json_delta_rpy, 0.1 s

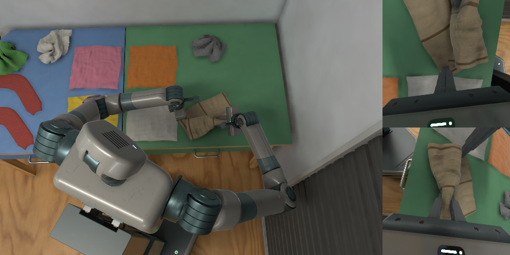R 554 -146 848, 13 47 -87, 80 48 37, 22. L 505 31 834, 6 -9 -99, -79 -61 0, 0. Base. Camera -27 -256 2357, 31 14 -94, 43 -91 1

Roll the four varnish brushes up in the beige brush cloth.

{"right": {"grip": 0.14}, "left": {"position": {"x": 4.8, "y": 1.3, "z": 0.0}, "rotation": {"roll": -0.1, "pitch": 0.1, "yaw": -1.5}, "grip": 0.04}}
